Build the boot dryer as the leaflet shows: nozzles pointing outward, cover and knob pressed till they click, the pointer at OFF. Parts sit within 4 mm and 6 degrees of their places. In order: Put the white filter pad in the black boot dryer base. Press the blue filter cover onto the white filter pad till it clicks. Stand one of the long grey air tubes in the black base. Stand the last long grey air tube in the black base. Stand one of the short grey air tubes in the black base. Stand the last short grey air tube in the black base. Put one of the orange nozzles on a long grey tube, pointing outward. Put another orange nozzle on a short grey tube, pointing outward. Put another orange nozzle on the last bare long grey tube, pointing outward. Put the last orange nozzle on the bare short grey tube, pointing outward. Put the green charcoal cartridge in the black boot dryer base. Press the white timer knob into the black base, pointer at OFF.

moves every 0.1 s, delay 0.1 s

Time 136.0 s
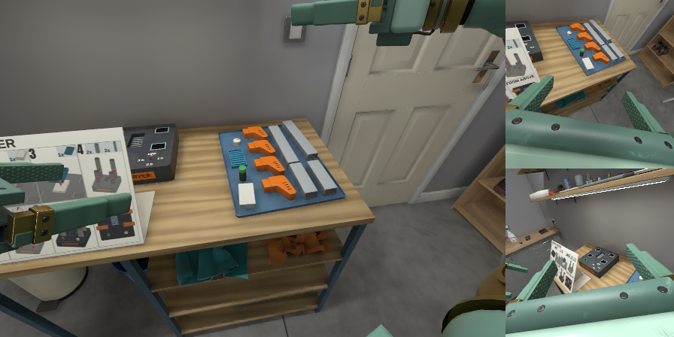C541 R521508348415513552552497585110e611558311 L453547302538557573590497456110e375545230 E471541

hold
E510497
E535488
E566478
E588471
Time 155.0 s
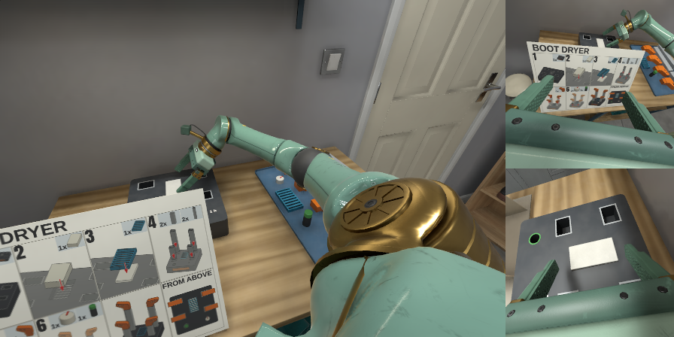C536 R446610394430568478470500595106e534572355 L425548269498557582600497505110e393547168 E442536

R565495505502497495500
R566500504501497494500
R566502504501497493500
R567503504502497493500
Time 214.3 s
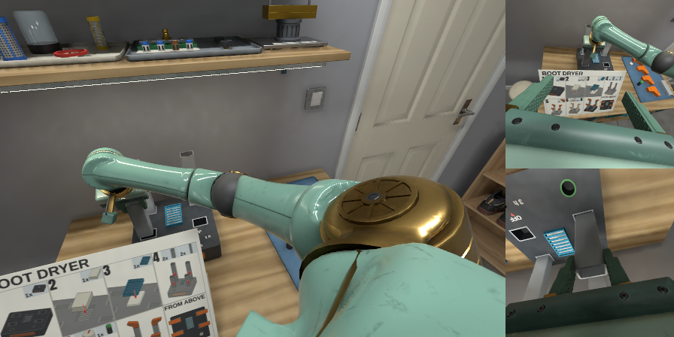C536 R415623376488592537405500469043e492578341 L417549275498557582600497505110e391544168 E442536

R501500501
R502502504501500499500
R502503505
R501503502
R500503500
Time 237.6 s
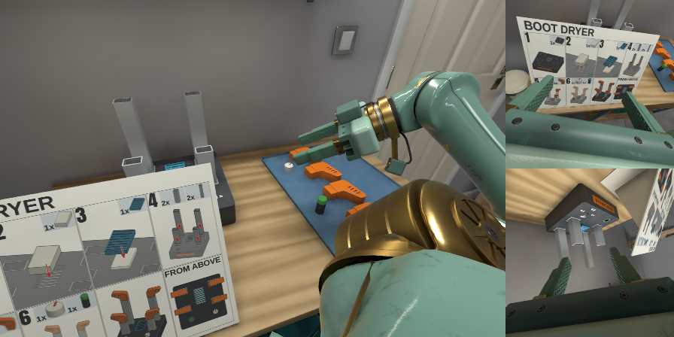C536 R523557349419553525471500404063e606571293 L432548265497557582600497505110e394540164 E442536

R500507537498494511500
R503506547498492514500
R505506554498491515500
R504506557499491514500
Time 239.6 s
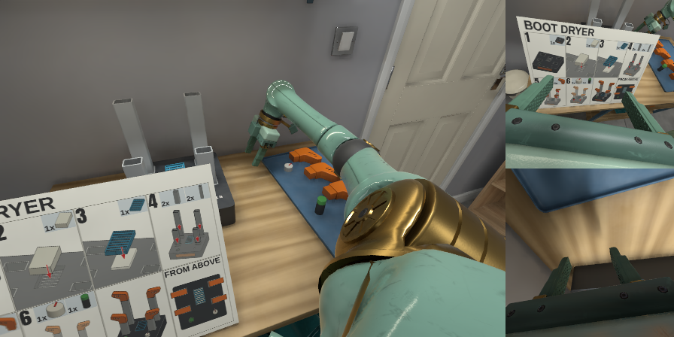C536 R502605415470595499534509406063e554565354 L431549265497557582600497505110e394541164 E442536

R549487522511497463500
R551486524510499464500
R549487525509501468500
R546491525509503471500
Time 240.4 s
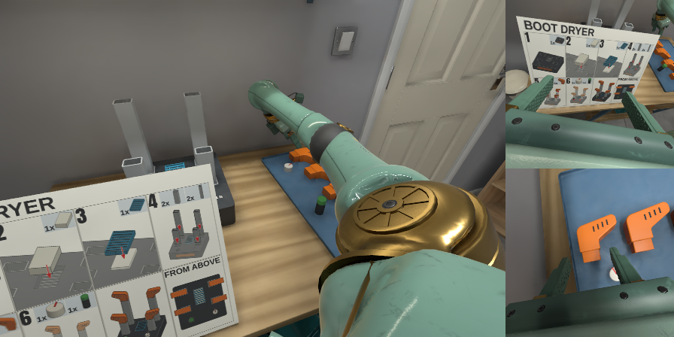C536 R539601433553583519536499407063e542560357 L431549265497557582600497505110e394541164 E442536

hold
hold
hold
R505513502501500500500
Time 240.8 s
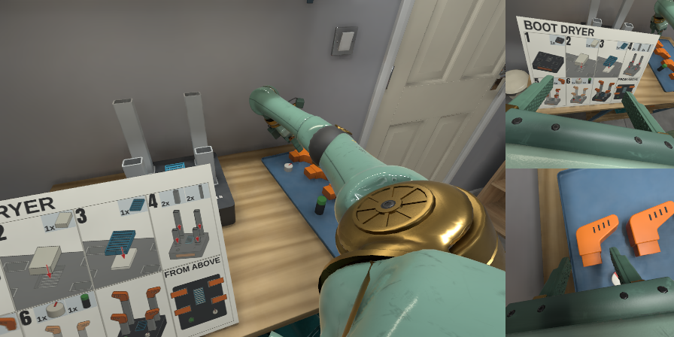C536 R540603433553582520536499407063e542561357 L431549265497557582600497505110e394541164 E442536

R509525504
R509526503
R506519502
R503510501501500500500
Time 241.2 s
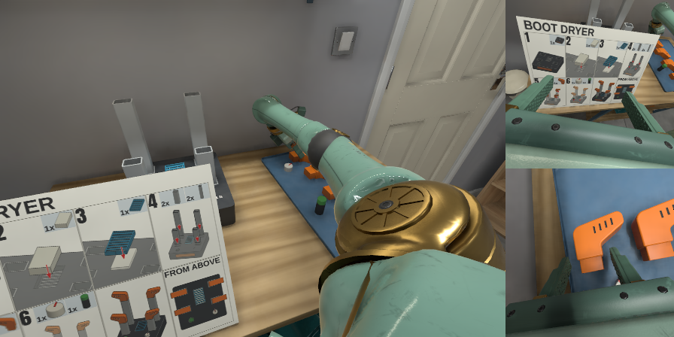C536 R542612434554582520536500407063e541563357 L431549265497557582600497505110e394541164 E442536

hold
hold
hold
R500499500500500500460
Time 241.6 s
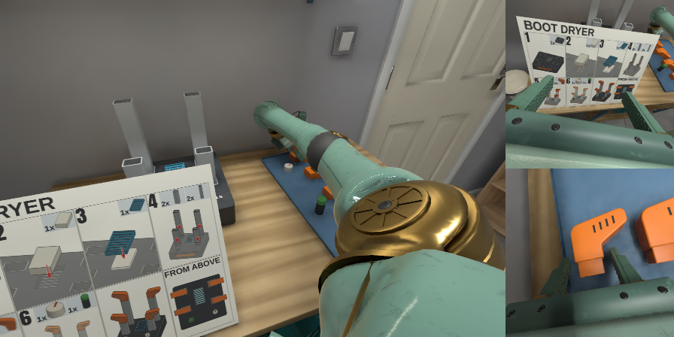C536 R543614435554582521536500407063e541563356 L431549265497557582600497505110e394541164 E442536

R501499500500500500460
R500500500500500500460
R500500499500500500490
R500500499500500500490
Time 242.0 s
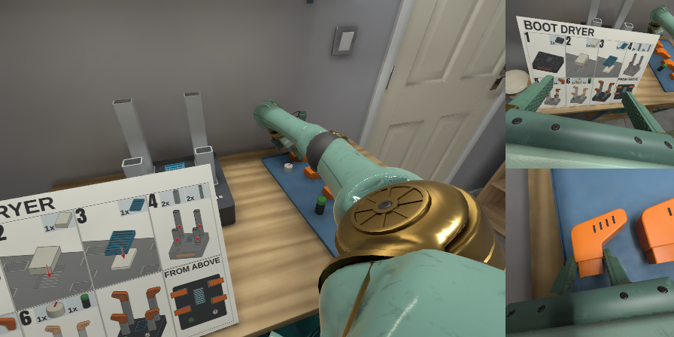C536 R543614435554582521536500407043e541563356 L431549265497557582600497505110e394541164 E442536

R501500500500500500490
hold
hold
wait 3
R500484499
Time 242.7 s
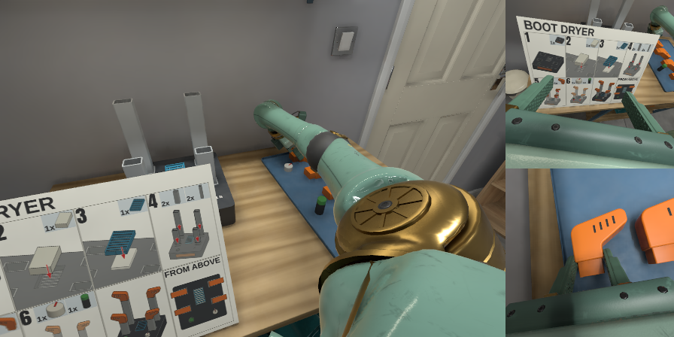C536 R543614435554582521536500407043e541563356 L431549265497557582600497505110e394541164 E442536

R498468499500499501500
R491458495501495508500
R482456489501490515500
R475457483499486521500
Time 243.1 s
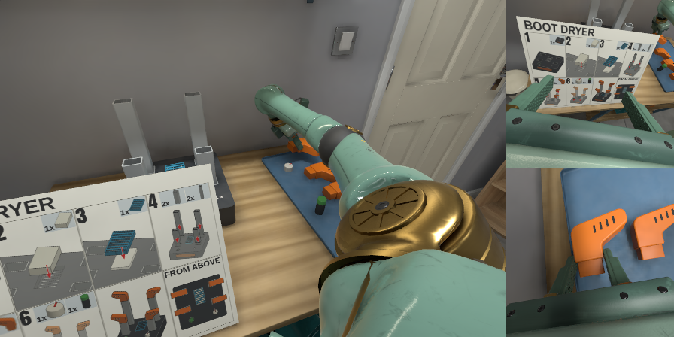C536 R540601433546585525541505409043e547560356 L431549265497557582600497505110e394541164 E442536

R468460478498484524500
R465462475498483527500
R462463472498483528500e541434484
R460462471498484528500e531430481
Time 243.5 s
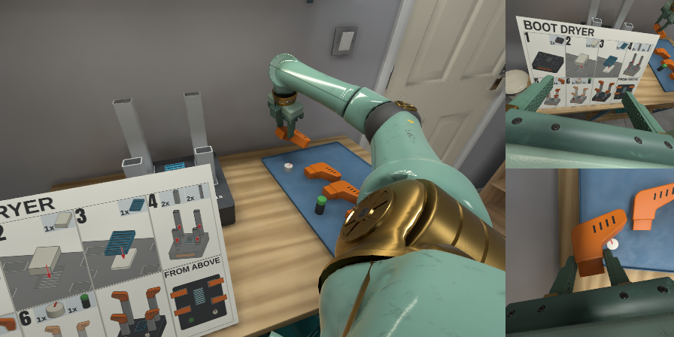C536 R526584424507595531557522421043e566547353 L431549265497557582600497505110e394541164 E442536

R460461470498485528500
R461461470499486529500
R462462469500487528500
R461461468501488527500
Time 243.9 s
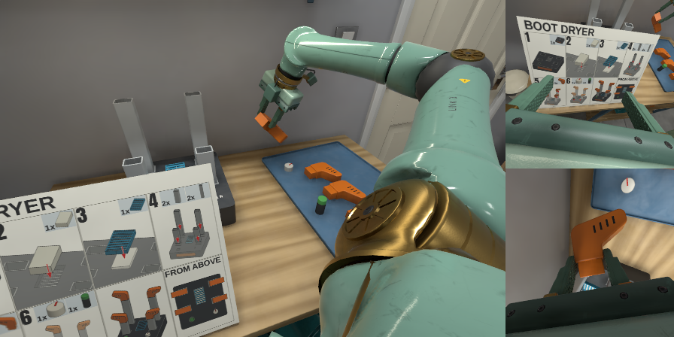C536 R509568411462589527560545434043e578524345 L431548265497557582600497505110e394540164 E442536

R460461466501489526500
R460461465502490525500
R461462465503491523500
R461462465505492523500
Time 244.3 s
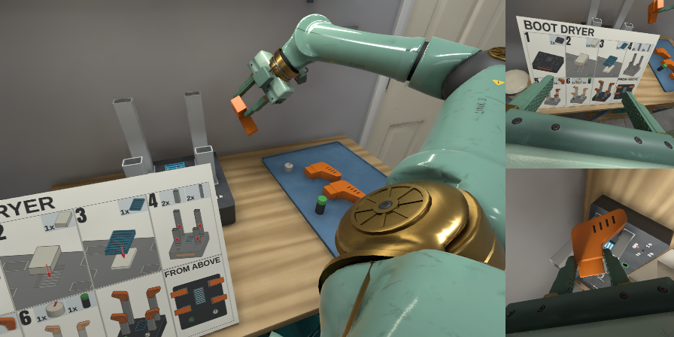C536 R492552397430568521548567444043e585523339 L431548265497557582600497505110e394540164 E442536

R460463464505493522500
R459463462506493521500
R459463461507493519500
R459464461508493518500
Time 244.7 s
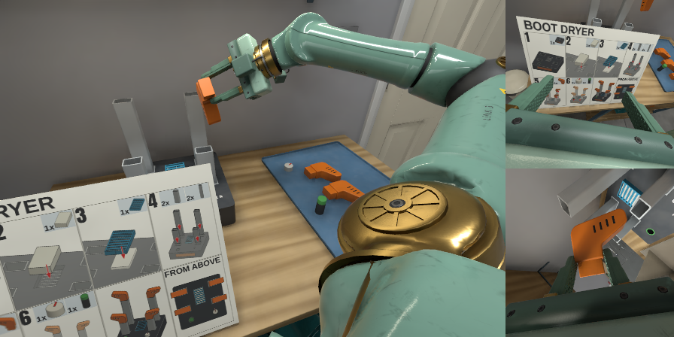C536 R474536381411542517531584455043e587526338 L431548265497557582600497505110e394540164 E442536

R459467461508493517500 L499498500501500498500
R459468459509493516500 L496490502503496487500
R458469457509492514500 L492481503506493474500
R459471456509491512500 L492478503508492466500
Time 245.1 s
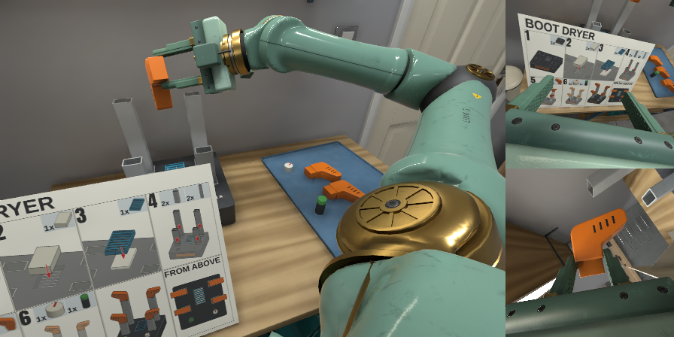C536 R457523364402519511514594469043e581529344 L430545266502555584598484509110e395541163 E442536

R459473455508490511500 L492478503507491461500
R461475454507489510500 L493479504505492460500
R463479452506488507500 L494480503504494459500
R466484449504486503500 L494482502503496458500
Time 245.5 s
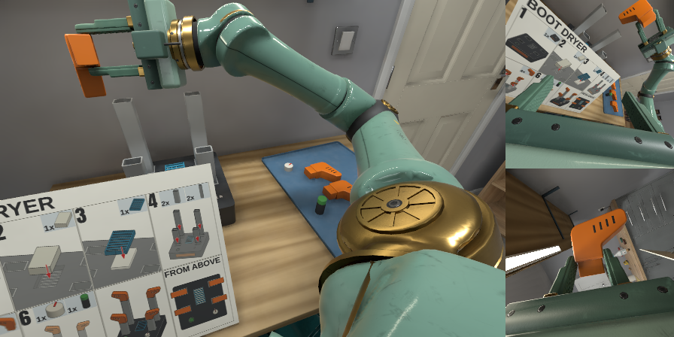C536 R439512344400504497504598481043e558547356 L427536267519541589571431516110e396545157 E442536

R469489446501483499500 L492482502501497458500
R474497446497480494500 L490484503499499458500
R481504448493478490500 L489487504498501458500
R492512451488477486500 L487491504496502459500
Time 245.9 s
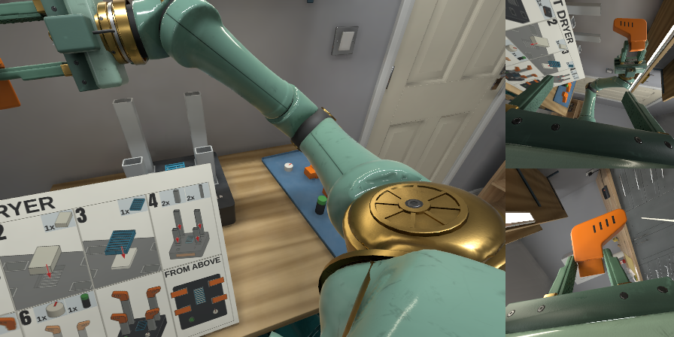C536 R426509322405508471514597482043e532552359 L423529269536522591515403518110e397551156 E442536

R501518454485477483500 L485496504494504459500
R509520459484479482500 L484501506493506461500
R514519462484482483500 L486504509493507464500
R514513466486486487500 L496504516495506474500e501523525
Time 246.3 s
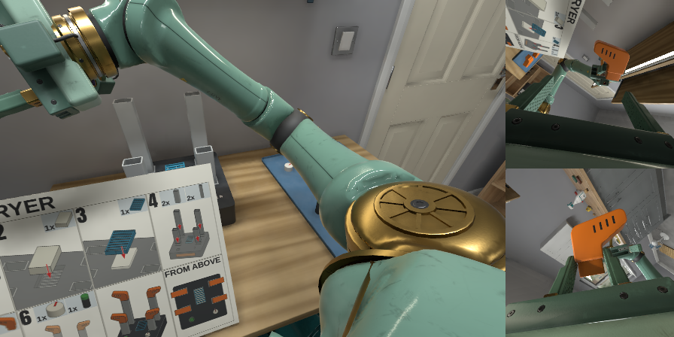C536 R427516302423519439544585472043e520552358 L416528271550503586458414528110e398559160 E442536

R512507471490490492500 L507501520497503487500e500518527
R507503483494495496500 L508499513499501496500
L504499504500500499500
hold
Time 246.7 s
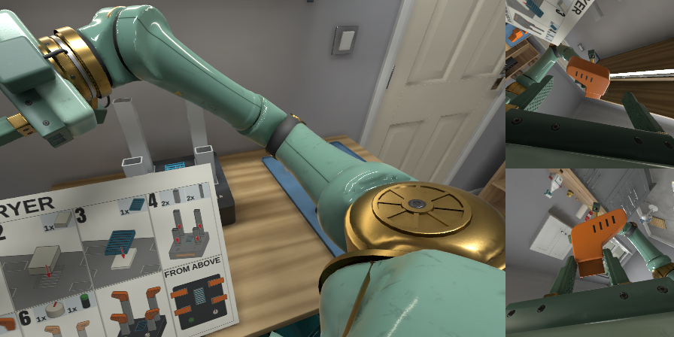C536 R430519292433518428556576467043e518554357 L417529277554497584444424533110e398566169 E442536

hold
hold
hold
R501499500
R502499500
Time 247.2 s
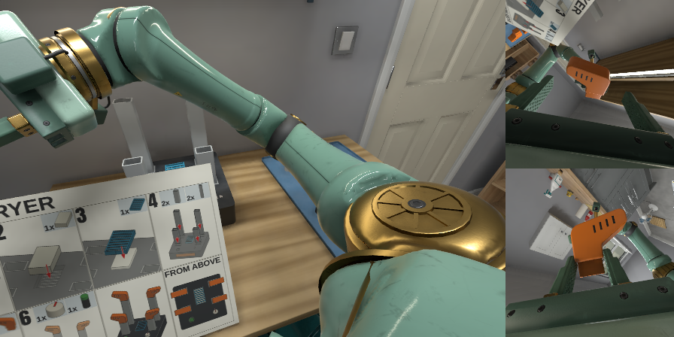C536 R430519292433518428556576467043e518554357 L417529277554497584444424533110e398566169 E442536

hold
hold
hold
L506502510500499500500
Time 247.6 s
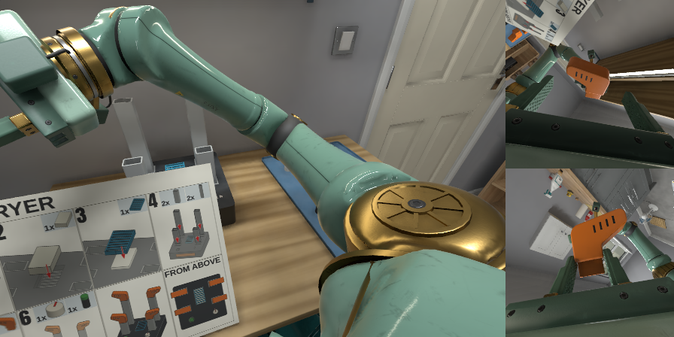C536 R431519292433518428556576467043e518554357 L417529277554497584444424533110e398566169 E442536

L512504522501498500500
L515503527501498500500
L515500525500498499500
L513499519
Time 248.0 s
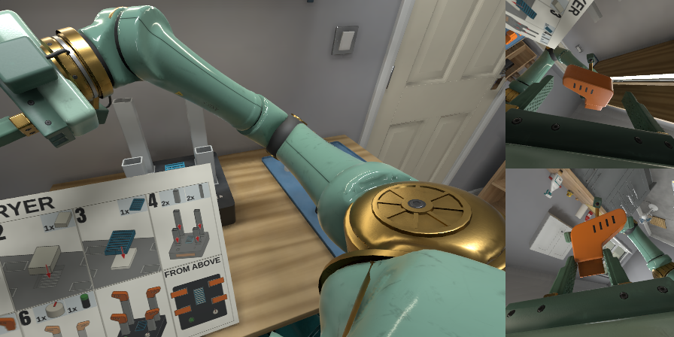C536 R431519292433518428556576467043e518554357 L422530286552496585443424531110e397567175 E442536

L510499513
L505499507
hold
hold
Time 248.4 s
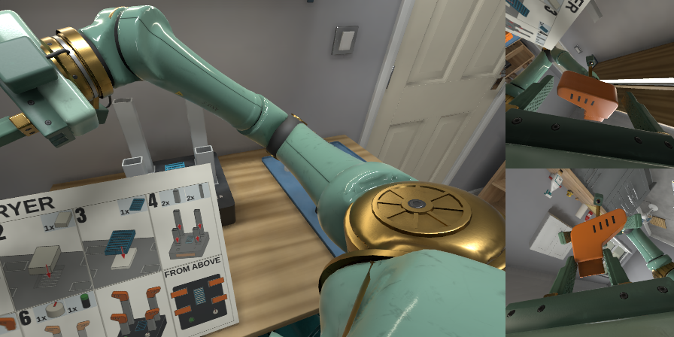C536 R431519292433518428556576467043e518554357 L425530291552496586442424531110e397566180 E442536

L501499499500500501460
L501499500500500501460
L501500500500500500460
L500500500500500500490
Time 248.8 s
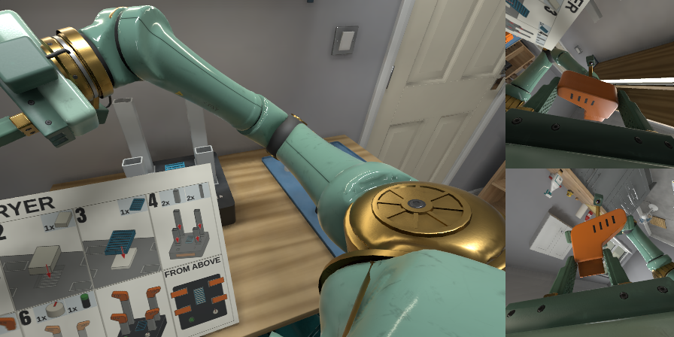C536 R431519292433518428556576467043e518554357 L425530291552496586443424531087e397565180 E442536

L500499499500500500490
L500499500500500500490
R501499500500499500500
hold
L501500499
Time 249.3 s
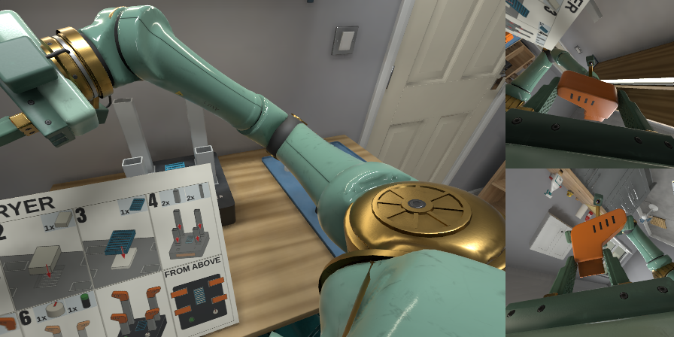C536 R430519292433518428556576467043e518554357 L425530292552496586443424531087e397565181 E442536

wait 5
L501499499
hold
hold
R500500499500500500525
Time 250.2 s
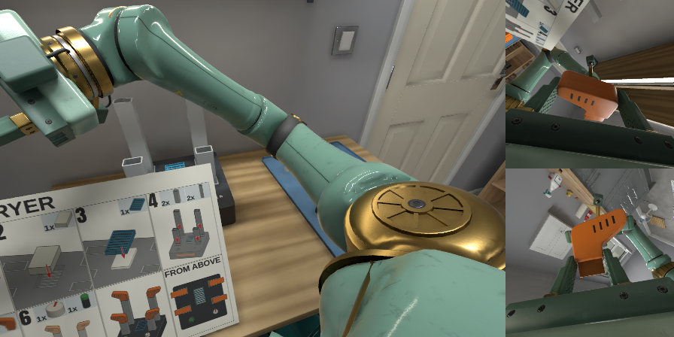C536 R431519292433518428556576467043e518554357 L425530291551496586443424531087e397565180 E442536

hold
hold
hold
R505498505
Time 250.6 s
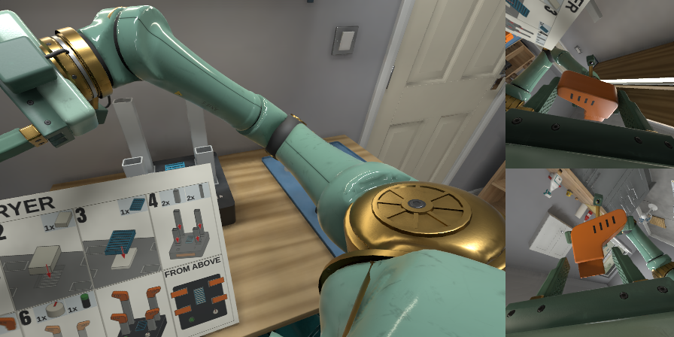C536 R430519292433518428556576467068e518554357 L425530291552496586443424531087e397565181 E442536

R513496514
R521494522
R526492526
R525492525e530495504
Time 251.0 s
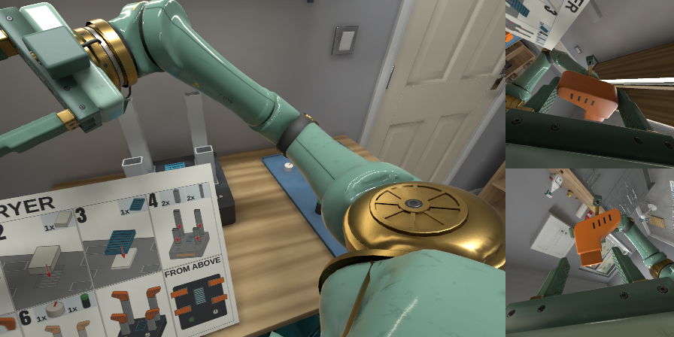C536 R437517299433518428556576467068e524554358 L425530291552496586443424531087e397565180 E442536

R520494521
R514496514
R506498506
hold
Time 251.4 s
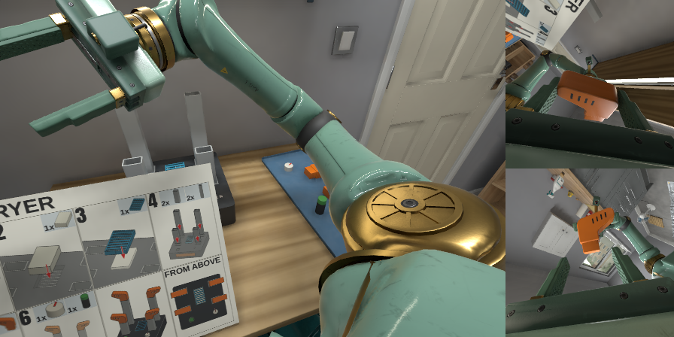C536 R445515307433518428556576467068e534553359 L425530291552496586443424531087e397565180 E442536

hold
hold
hold
L501487499e497488500
L501474499e495480502
